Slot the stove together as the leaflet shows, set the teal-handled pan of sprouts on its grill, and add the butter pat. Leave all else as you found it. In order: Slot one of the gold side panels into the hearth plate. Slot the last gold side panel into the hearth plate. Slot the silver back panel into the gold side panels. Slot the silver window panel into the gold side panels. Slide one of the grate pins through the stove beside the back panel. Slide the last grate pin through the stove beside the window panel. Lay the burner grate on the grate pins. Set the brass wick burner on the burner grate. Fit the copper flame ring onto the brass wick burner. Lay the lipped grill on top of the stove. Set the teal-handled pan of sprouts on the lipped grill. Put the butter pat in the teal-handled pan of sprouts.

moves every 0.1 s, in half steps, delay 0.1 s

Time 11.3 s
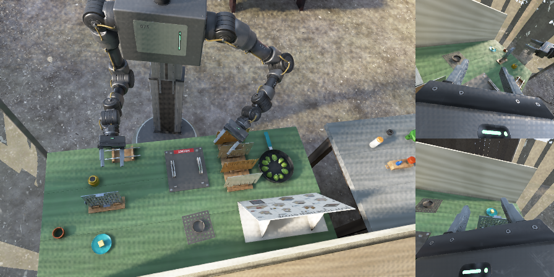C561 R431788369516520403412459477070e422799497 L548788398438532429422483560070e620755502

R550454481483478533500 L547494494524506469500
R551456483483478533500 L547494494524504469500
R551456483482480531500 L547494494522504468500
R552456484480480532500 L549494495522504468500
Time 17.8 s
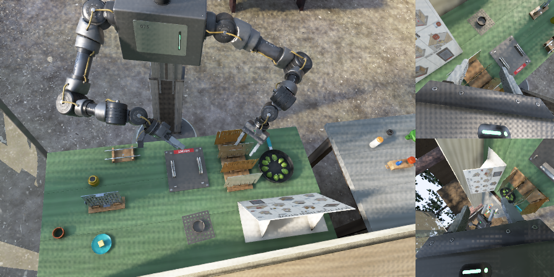C561 R501767385581548466469585543070e387755423 L573785395464582456423500563070e628731478

R479516497474482528500
R474518494475480526500
R471518493475480526500
R464516491478478527500
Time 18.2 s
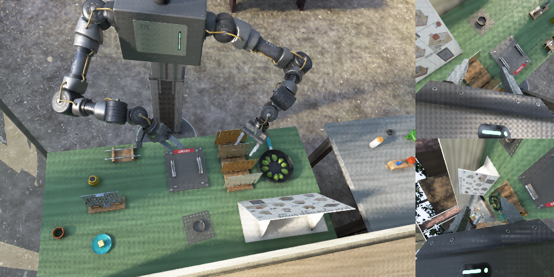C561 R497770385576556466449583522070e386750420 L573785395464582456423500563070e628731478

R461518491479478528500
R458516488478478529500
R460518490478478529500
R458516488479476528500
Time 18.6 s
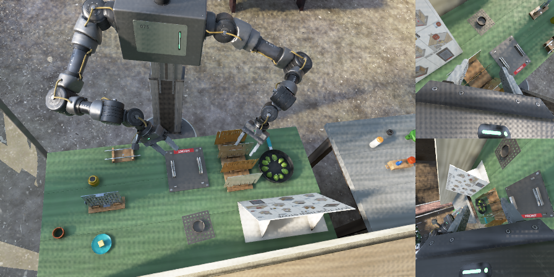C561 R490774383570564467433574501070e382743418 L573785395464582456423500563070e628731478

R457518487479476528500
R457518487478478527500
R458516488478478527500
R457516489478478529500
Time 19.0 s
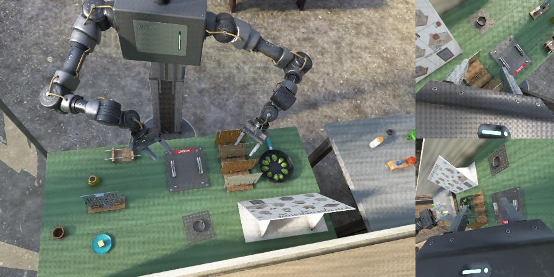C561 R481778380561572467421557477070e379737417 L573785395464582456423500563070e628731478

R457516487478478529500
R457516487478478529500
R459516485479478528500
R457516487479478528500
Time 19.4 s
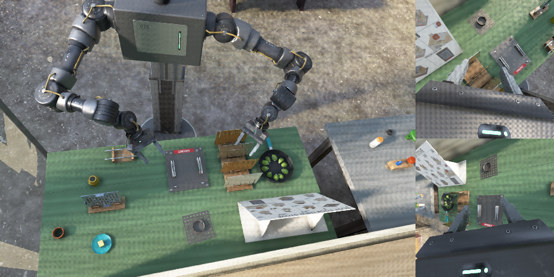C561 R474780378552578465417538460070e377733416 L573785395464582456423500563070e628731478

R457516487478478527500
R457514487478478527500
R460514487479478525500
R467512489483482523500
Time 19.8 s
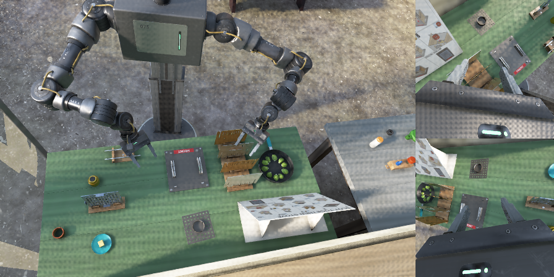C561 R465783375544581460419516443070e375730416 L573785395464582456423500563070e628731478

R477508491486488517500
R488504495492494509500
hold
hold
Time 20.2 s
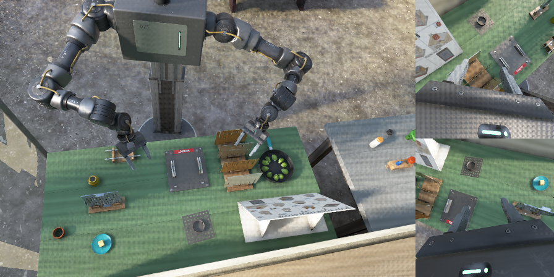C561 R460785373538582456424500435070e374728416 L573785395464582456423500563070e628731478

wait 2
L494514518500510497470
L490528537502520496500
L484544558503530495500
L483550570505536493500
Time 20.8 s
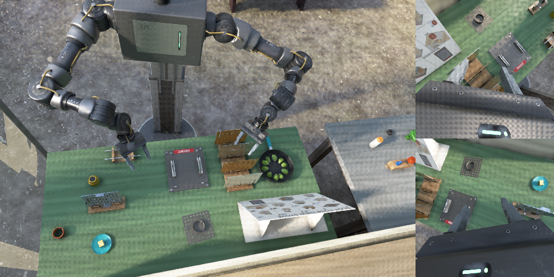C561 R460785373538582456424500435070e374728416 L572788398462583458427501568067e629731479

L483556575505540490500
L481556576505542490500
L481558576505542490500
L481556574506540492500
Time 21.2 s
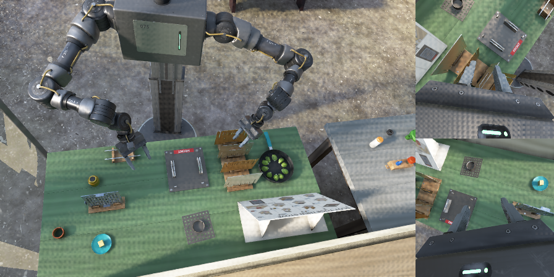C561 R460785373538582456424500435070e374728416 L568798412458586472447502585040e630731483

L483556575506540492500
L484552571505538493500
L486544561505532493500
L489532543503522495500
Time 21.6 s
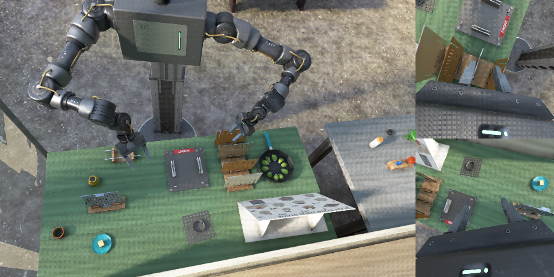C561 R460785373538582456424500435070e374728416 L565809427457589486471501596040e629734485

L494518524502512496500
hold
hold
hold
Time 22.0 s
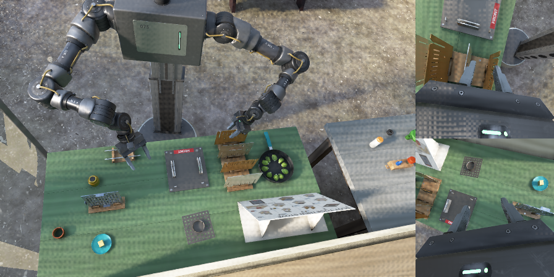C561 R460785373538582456424500435070e374728416 L563814433458591492482500598040e628736485

hold
L511512519
L522526539500502500500
L528542552
L523550546
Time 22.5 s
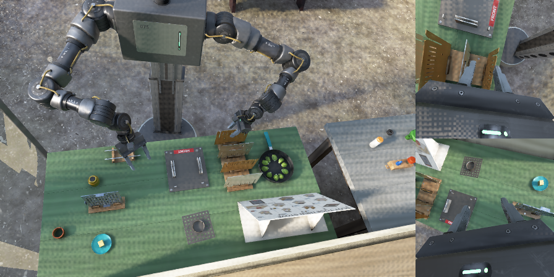C561 R460785373538582456424500435070e374728416 L565816436458591492482500598040e629734487

L516558531
L509562513
L501558502
L500550500
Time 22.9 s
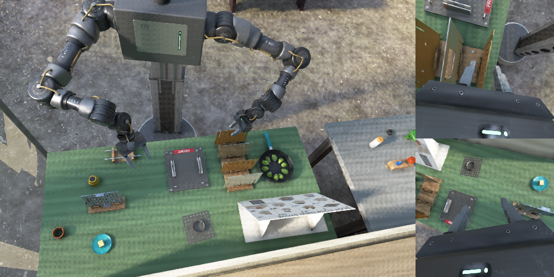C561 R460785373538582456424500435070e374728416 L569827443458590493483500598040e629735491

L500530500
hold
L500500500
L498500501500500500460
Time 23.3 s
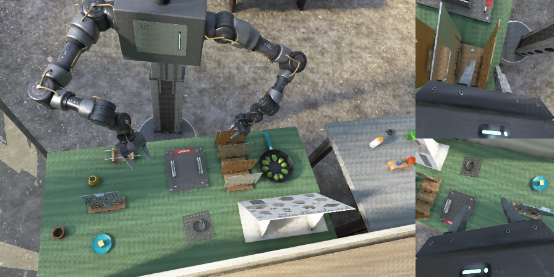C561 R460785373538582456424500435070e374728416 L569834442458591493483500598040e628740492

hold
hold
hold
L500498500
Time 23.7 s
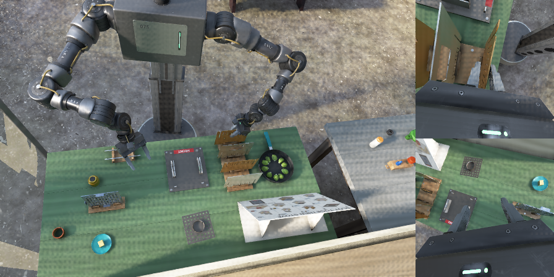C561 R460785373538582456424500435070e374728416 L569834442458591493483500598013e628740492

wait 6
L500496500
hold
hold
L498474501
L494450502501498502500
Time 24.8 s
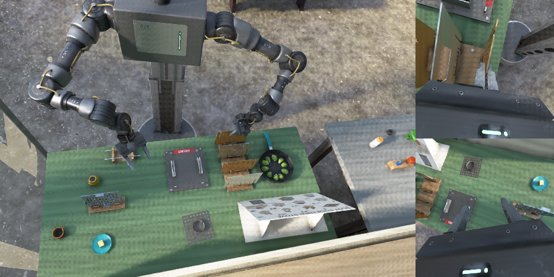C561 R460785373538582456424500435070e374728416 L569834442458591493483500598002e628740492

L482434500507490502500
L466434500513482502500
L449438496517474504500
L439446496519470507500
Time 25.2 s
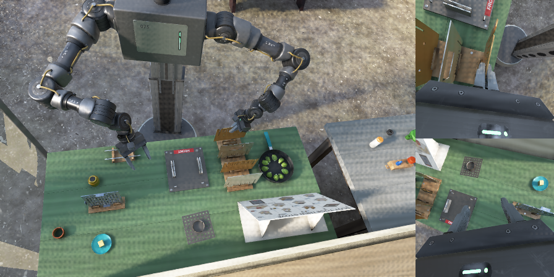C561 R460785373538582456424500435070e374728416 L566823442458590494477496597002e629734490

L432454494522468507500
L430458494522468505500
L425464492524468503500
L421472491524468501500
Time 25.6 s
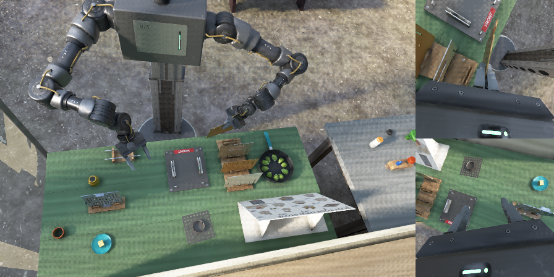C561 R460785373538582456424500435070e374728416 L553814441456590497457481588002e627740485

L416480487523468499500e456546417
L412484486524468498500e451532402
L410486487524468498500e445522395
L410490487525468495500e438516393
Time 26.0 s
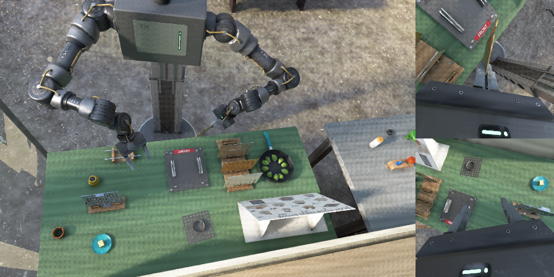C561 R460785373537582456424500435070e374728416 L537810439456590502439469573002e618749469

L412494483522466492500e432508389
L414496479519466492500e424500392
L416500472517464489500e417492390
L420504468511466485500e408482392
